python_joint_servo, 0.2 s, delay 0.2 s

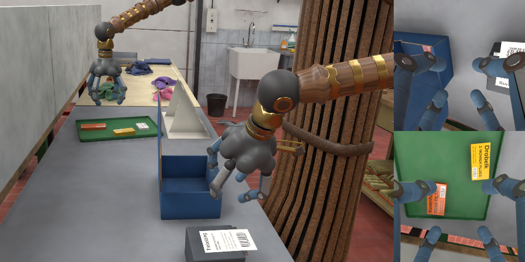R joints 67 84 -114 88 85 -66 -22, 652 -516 159, 0 1 -100, 70 71 0, 102, tips 0 -61 179, 61 0 179, 0 61 179, -61 0 179. L joints 83 75 -112 107 94 -62 -45, 544 376 168, 3 -45 -89, -43 80 -42, 64, tips 0 42 179, 42 0 179, 0 -42 178, -42 0 179. Torso joints 500. Base. Camera 951 1028 558, -41 -85 -33, -91 42 6
right.servo_j([1.167, 1.468, -1.988, 1.544, 1.475, -1.150, -0.376])
right.gripper.move(0.102)
right.move_thumb(0.000, -0.061, 0.179)
right.move_index(0.061, 0.000, 0.179)
right.move_middle(0.000, 0.061, 0.179)
right.move_ring(-0.061, 0.000, 0.179)
left.servo_j([1.453, 1.307, -1.949, 1.860, 1.641, -1.074, -0.781])
left.gripper.move(0.064)
left.move_thumb(0.000, 0.042, 0.179)
left.move_index(0.042, 0.000, 0.179)
left.move_middle(0.000, -0.042, 0.178)
left.move_ring(-0.042, 0.000, 0.179)
torso.move(0.500)
base.move(0.000, 0.000, 0.000)

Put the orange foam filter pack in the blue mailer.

right.servo_j([1.129, 1.450, -1.953, 1.318, 1.543, -1.165, -0.438])
right.gripper.move(0.103)
right.move_thumb(0.000, -0.060, 0.179)
right.move_index(0.060, 0.000, 0.179)
right.move_ring(-0.062, 0.000, 0.179)
left.servo_j([1.454, 1.309, -1.948, 1.862, 1.643, -1.075, -0.780])
left.move_middle(0.000, -0.042, 0.179)
torso.move(0.499)
